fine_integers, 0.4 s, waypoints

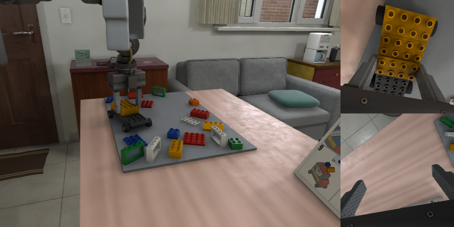R 456 -75 1162, 0 0 -100, 0 100 0, 110. L 362 379 892, 0 0 -100, 82 57 0, 62. Base. Camera 510 -375 1184, -1 92 -38, 100 2 2
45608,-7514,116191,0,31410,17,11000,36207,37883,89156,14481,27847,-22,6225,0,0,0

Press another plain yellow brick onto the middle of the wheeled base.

45678,-7418,116153,-1,31418,3,11000,36147,38098,87644,14533,27957,-77,5125,-11,0,1
